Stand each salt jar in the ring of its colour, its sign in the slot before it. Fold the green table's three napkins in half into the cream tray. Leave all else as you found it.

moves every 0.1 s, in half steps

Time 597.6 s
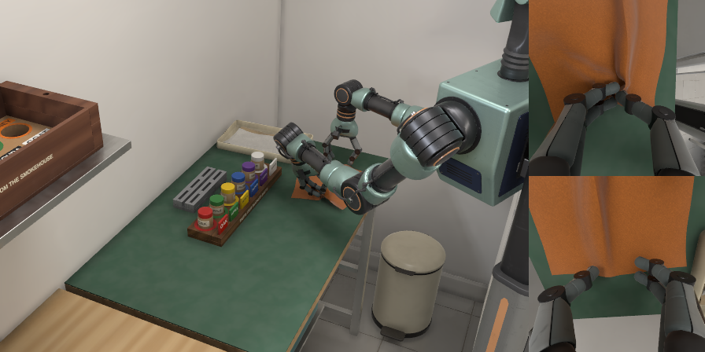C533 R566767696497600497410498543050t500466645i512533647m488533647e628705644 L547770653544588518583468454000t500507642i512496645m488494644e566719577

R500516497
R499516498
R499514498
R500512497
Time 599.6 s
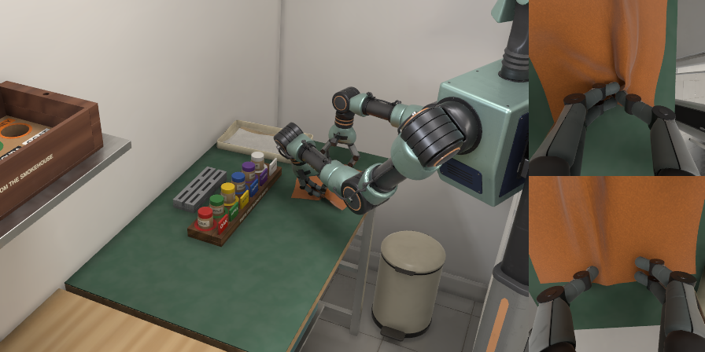C533 R565773696497600498410499543050t500465645i512533647m488533646e627702646 L547770653544588518583468454000t500507642i512496645m488494644e566719577

Rt500510499i500493499m500493499
Rt500520495i500488497m500485497
Rt500526492i500484495m500480495
Rt500525492i500485496m500482496
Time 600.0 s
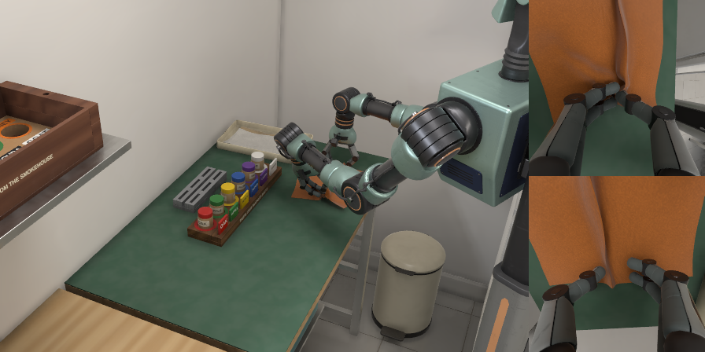C533 R565773696497600498410498543022t500481642i512519644m488523644e627702646 L547770653544588518583468454000t500507642i512496645m488494644e566719577

Rt500515495i500488497m500484496
Rt500505500i500494500m500489499
Rt500498504i500499502m500495501
Rt500495505i500502503m500499502
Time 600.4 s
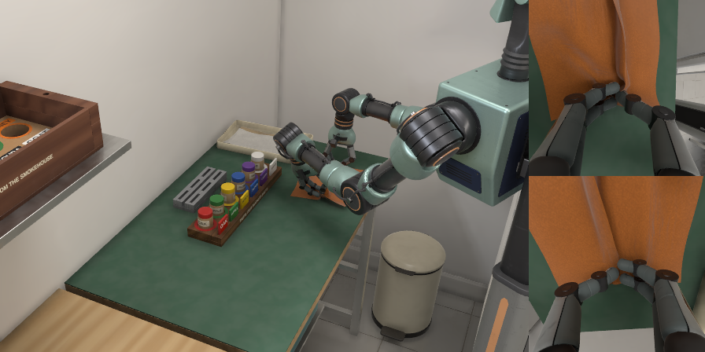C533 R565774696497600498410498543000t500494638i512509642m488511642e627703646 L546770653544588518583468454000t500507642i512496645m488494644e566719577

Rt500495504i500503502m500501502
Rt500496503i500502502m500501502
Rt500495502
Rt500497502i500500501m500500502
Rt500505498i500494498m500494499
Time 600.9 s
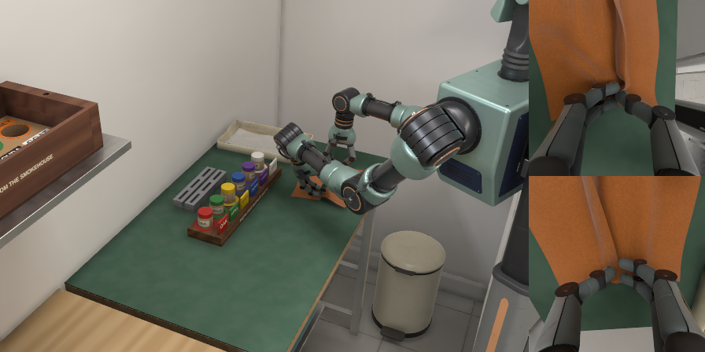C533 R565773696497600498410498543004t500490642i512511645m488511644e627703646 L547770653544588518583468454000t500507642i512496645m488494644e566719577

Rt500513494i500488495m500488496
Rt500516492i500487494m500486494
Ri500490496m500487495
Rt500509496i500492497
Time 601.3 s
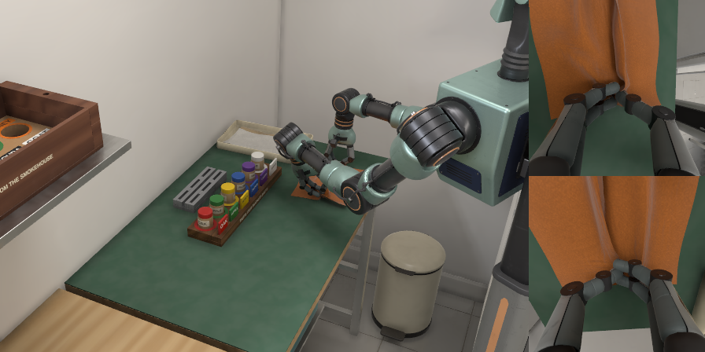C533 R565774696497600498410498543000t500500639i512503642m488504642e627703646 L547770653544588518583468454000t500507642i512496645m488494644e566719577

Rt500508497m500491497
Ri500491497
Rt500508496m500490496
Rt500509496i500490496m500489496
Rt500510495
Ri500490495m500489495
Ri500489495m500488495
Rt500510495
R508502497
R508498497t500511494 L502494499
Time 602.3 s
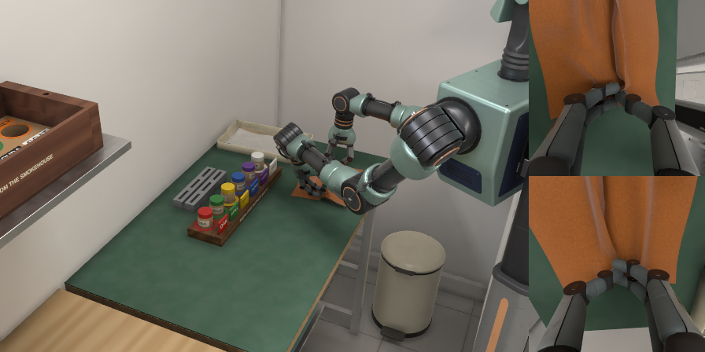C533 R565773696497600498410498543000t500500640i512502644m488503644e627703646 L547770653544588518583468454000t500507642i512496645m488494644e566719577

R508492497i500489495m500488494 L502492499498500501500
R505486496499500498500m500487494 L500488500496500501500
R503480498499500498500 L500486500496500501500
R502478496499500498500t500512493i500488494 L499486498496500501500
